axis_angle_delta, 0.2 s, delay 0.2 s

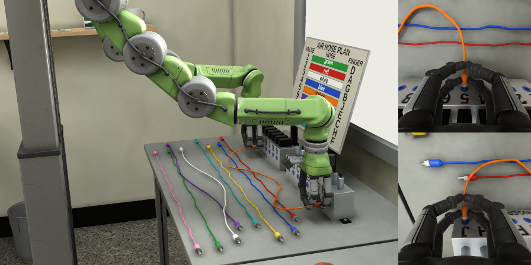R 590 -347 847, 0 0 -100, 1 100 0, 0, tips 19 -8 144, 18 5 143, -18 11 145, -18 -12 145. L 597 196 846, 2 0 -100, 2 100 0, 0, tips 19 7 144, 18 -4 144, -18 -11 146, -18 12 146. Base. Camera 26 -1530 1429, 20 94 -28, 97 -22 -4

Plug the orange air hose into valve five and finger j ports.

right position: 0.9 0.0 0.0; thumb: 0.0 1.6 -0.9; index: 0.0 -2.3 -1.4; middle: 0.0 -2.9 -1.6; ring: 0.0 2.9 -1.6
left position: 1.0 0.0 0.2; rotation: -0.06 -0.97 0.22 0.1; thumb: 0.0 -1.7 -0.9; index: 0.0 2.4 -1.5; middle: 0.0 3.2 -1.8; ring: 0.0 -3.1 -1.7
base: 0.0 0.0 0.0
